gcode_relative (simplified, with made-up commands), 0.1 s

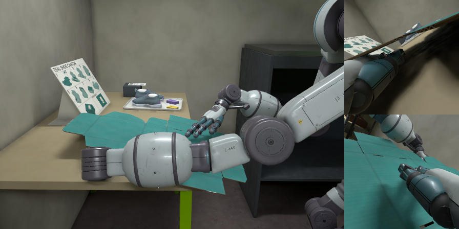R 572 -169 753, 19 25 -95, 60 74 32, 35, tips 72 128 92, 38 177 119, 6 190 126. L 917 86 727, 12 -46 -88, -20 86 -48, 35, tips 72 -128 91, 37 -177 120, 6 -189 125. Base. Camera 636 969 1217, 7 -95 -29, -100 -8 1

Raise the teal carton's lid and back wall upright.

T1 G91 G1 X4.6 Y0.2 Z-6.0 A0.0 B0.0 C0.0 S34.6
T2 G91 G1 X0.0 Y0.0 Z0.0 A0.0 B0.0 C0.0 S34.9
